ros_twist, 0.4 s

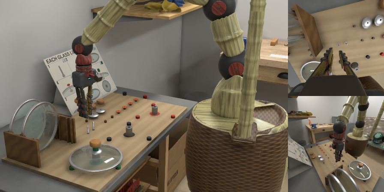R 615 72 127, -1 0 -100, -33 -94 0, 22. Base. Camera -52 1391 772, 28 -89 -37, -95 -30 1

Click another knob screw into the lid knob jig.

twist: {linear: {x: 0.027, y: -0.039, z: -0.081}, angular: {x: 0.02, y: 0.00, z: 0.32}}
gripper: {position: 0.022}
cmd_vel: {linear: {x: 0.000, y: 0.000}, angular: {z: 0.000}}
